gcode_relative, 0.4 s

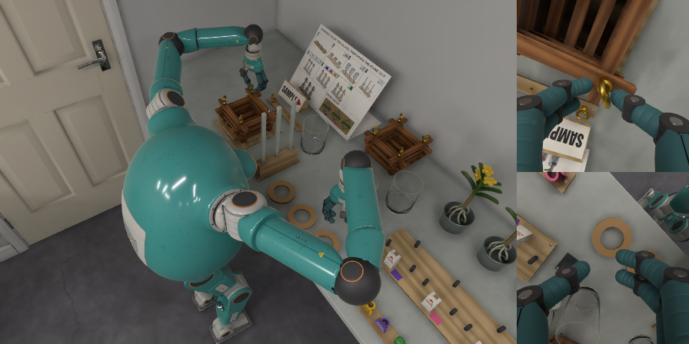R 305 -313 206, -1 -1 -100, -70 71 0, 25, tips 0 -22 146, 12 21 147, -12 20 146. L 446 393 139, -1 0 -100, -37 93 0, 24, tips 0 16 144, 12 -18 145, -12 -31 146. Base. Camera -232 -705 1178, 34 53 -78, 85 -53 1

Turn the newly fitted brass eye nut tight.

T1 G91 G1 X0.0 Y0.0 Z0.0 A0.0 B0.0 C0.0 S25.2
T2 G91 G1 X0.0 Y0.0 Z0.0 A0.0 B0.0 C0.0 S0.0
T2 M100 (thumb) 0.0 -19.4 -6.2
T2 M100 (index) 0.0 15.0 -4.2
